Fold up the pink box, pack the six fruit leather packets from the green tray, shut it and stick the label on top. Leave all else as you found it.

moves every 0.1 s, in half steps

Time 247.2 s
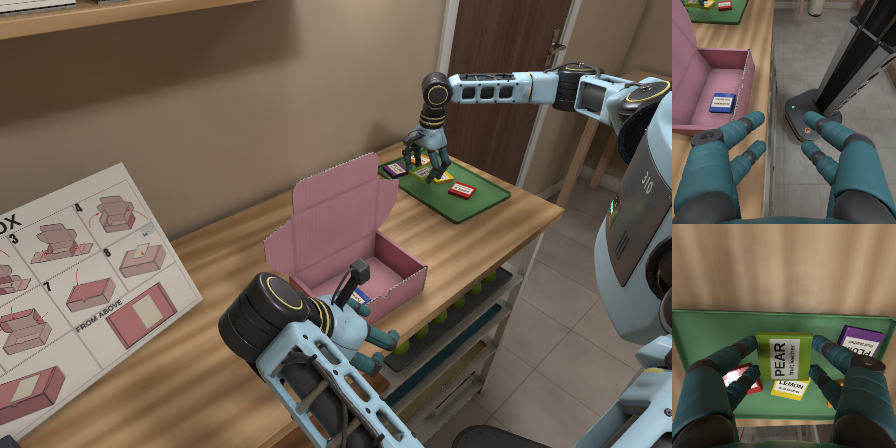C538 R560650497500600500438500578053t519466631i519535631m481535631r481466631e635589484 L513625344554570546565500424039t519528631i519472631m481472631r481528631e540606270

R502468464
R502442426
R502436384e506484503
R503452356e496490502
R505472342
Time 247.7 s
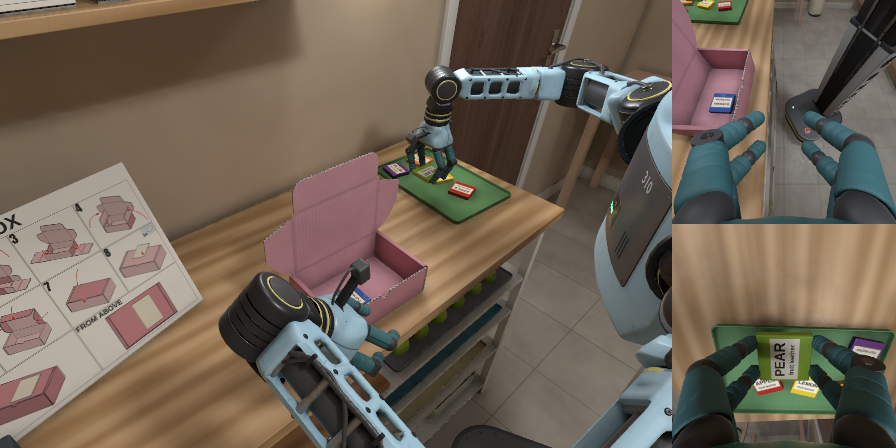C538 R560642482500600501438499578053t519467631i519535631m481535631r481466631e637586484 L513624344554570546565500424039t519528631i519472631m481472631r481528631e540606270

R505482336
R505486336
R503486335
R499488339
R489488342
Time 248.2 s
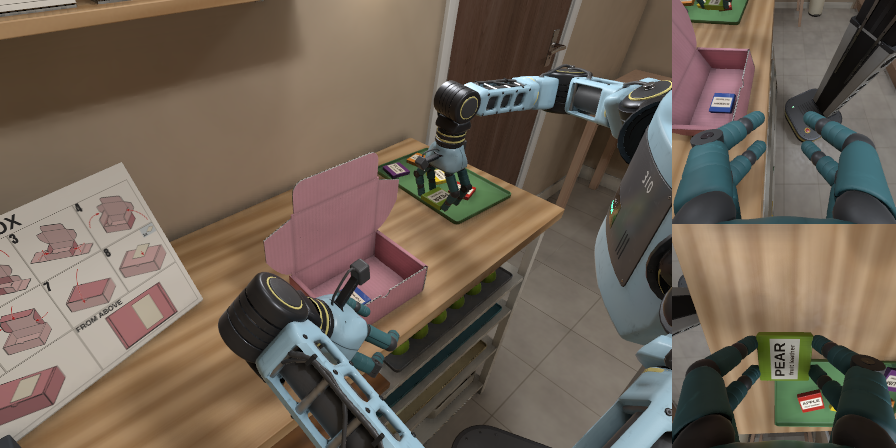C538 R560639448500600501438499578053t519467631i519535631m481535631r481466631e627591483 L513625344554570546565500424039t519528631i519472631m481472631r481528631e540606271

R461492357e381538463
R429494374e365534448
R401496387e356522433
R384498395
R376498398
